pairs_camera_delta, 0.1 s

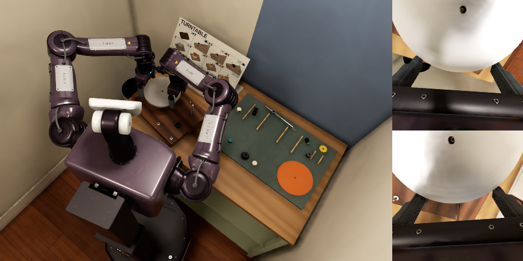R -88 -161 1380, -5 48 88, 38 -80 46, 110. L -232 -216 1398, -6 47 88, -37 81 -45, 110. Base. Camera 1293, 6 -47 -88

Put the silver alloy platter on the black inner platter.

R: position x=-13 y=+1 z=+11 rotation rx=+1.2 ry=-1.7 rz=+0.6 | L: position x=+10 y=+8 z=+9 rotation rx=-0.8 ry=+1.8 rz=-0.8 | base forward=+0 left=+0 turn_left=+0.0
